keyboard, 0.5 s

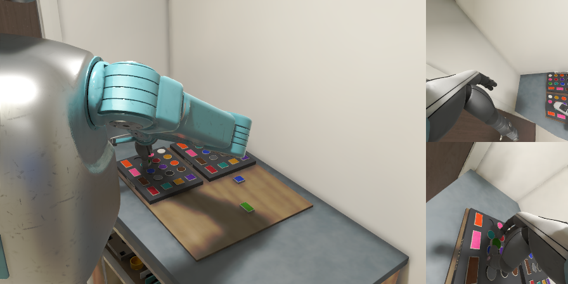R -173 779 1181, 7 100 1, -8 -1 100, 11, tips 18 28 107, 18 64 108, 7 45 63. L -315 231 1178, 0 100 0, -10 0 -99, 96, tips 15 12 123, 21 -106 124, 4 -106 125. Base. Camera 830, 1 51 86, 100 -3 0

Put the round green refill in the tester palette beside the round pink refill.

R> a28 f15 w57 l2 x11
